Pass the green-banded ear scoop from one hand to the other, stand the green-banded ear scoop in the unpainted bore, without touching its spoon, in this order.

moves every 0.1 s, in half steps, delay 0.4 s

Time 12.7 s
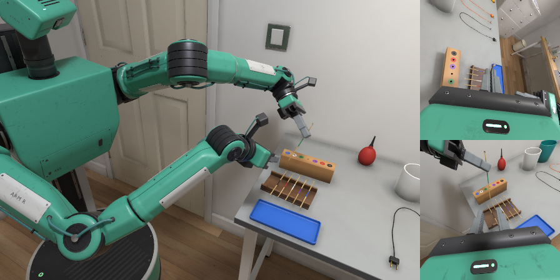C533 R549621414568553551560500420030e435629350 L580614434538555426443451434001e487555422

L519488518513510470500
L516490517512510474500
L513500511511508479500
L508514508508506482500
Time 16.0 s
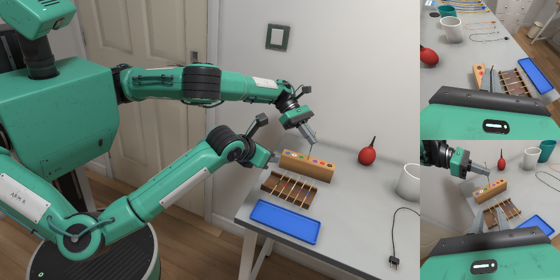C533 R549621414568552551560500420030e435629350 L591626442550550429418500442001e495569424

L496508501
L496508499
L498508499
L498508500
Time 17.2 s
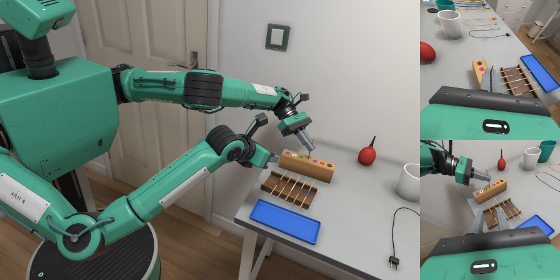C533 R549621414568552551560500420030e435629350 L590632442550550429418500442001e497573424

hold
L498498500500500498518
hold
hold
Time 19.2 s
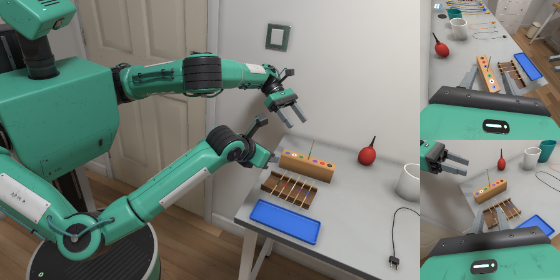C533 R549621414568552551560500420030e435629350 L579617458550550429418500442060e496563427

hold
hold
hold
hold
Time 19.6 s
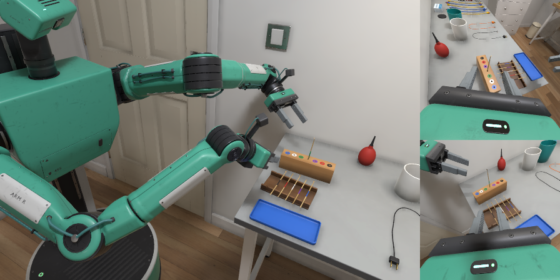C533 R549621414568552551560500420030e435629350 L579617458550550429418500442060e496563427

hold
hold
hold
hold
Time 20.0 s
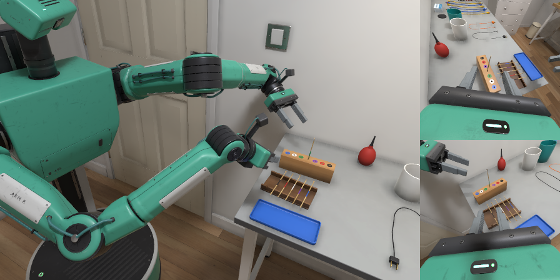C533 R549621414568552551560500420030e435629350 L579617458550550429418500442060e496563427

done
